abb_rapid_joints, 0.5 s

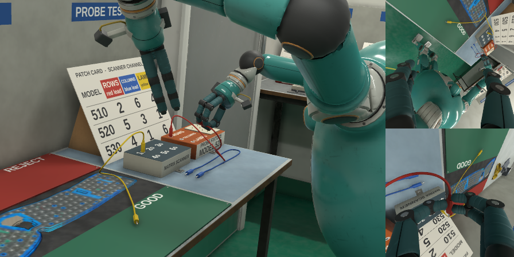R joints 70 54 -49 107 85 -56 -34, 507 -27 154, 21 66 -72, -16 75 64, 6, tips 0 -12 129, 12 10 130, -12 10 130. L joints 82 128 -60 102 -29 91 -40, 307 421 367, 10 -56 -82, 71 -53 45, 126, tips 0 75 145, 12 -74 147, -12 -74 147. Torso joints 460. Base. Camera -291 1177 542, 55 -79 -27, -81 -58 8
T_ROB_R: MoveAbsJ [69.9,54.0,-49.1,107.0,84.9,-56.5,-33.9], vmax, fine, tool0;
T_ROB_R: g_MoveTo 5.5;
T_ROB_R: Set_thumb [0.0,-12.4,128.7];
T_ROB_R: Set_index [11.5,10.4,129.9];
T_ROB_R: Set_middle [-11.5,10.0,130.4];
T_ROB_L: MoveAbsJ [81.8,128.4,-59.8,101.8,-29.4,91.1,-39.7], vmax, fine, tool0;
T_ROB_L: g_MoveTo 126.1;
T_ROB_L: Set_thumb [0.0,75.1,145.4];
T_ROB_L: Set_index [11.5,-74.0,146.6];
T_ROB_L: Set_middle [-11.5,-74.0,146.6];
Set_torso [459.7];
Set_base [0.0,0.0,0.0];

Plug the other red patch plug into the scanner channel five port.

T_ROB_R: MoveAbsJ [61.5,50.9,-41.4,99.5,92.7,-45.8,-11.2], vmax, fine, tool0;
T_ROB_R: g_MoveTo 0.0;
T_ROB_R: Set_thumb [0.0,-3.3,124.0];
T_ROB_R: Set_index [11.5,3.0,126.1];
T_ROB_R: Set_middle [-11.5,1.9,126.4];
T_ROB_L: MoveAbsJ [81.8,128.3,-59.8,101.8,-29.4,91.1,-39.7], vmax, fine, tool0;
Set_base [-0.1,0.0,0.0];
